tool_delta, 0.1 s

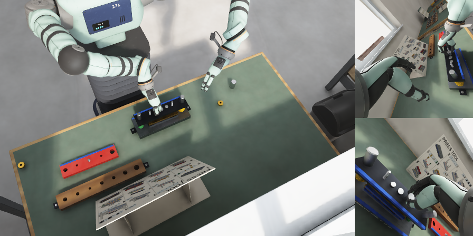R -46 1112 597, 1 100 -4, 44 -4 -90, 13, tips 12 26 104, 21 51 105, 5 53 106. L 163 965 643, -13 98 -11, 46 16 88, 69, tips 13 2 105, 20 -80 105, 5 -81 105. Base. Camera 1229, 4 89 45, 100 -4 0

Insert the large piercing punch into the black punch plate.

R500500509500500500487t502510497i499494498m500496499 L500500500500500500499t500501500i500499500m500500500 B500500500
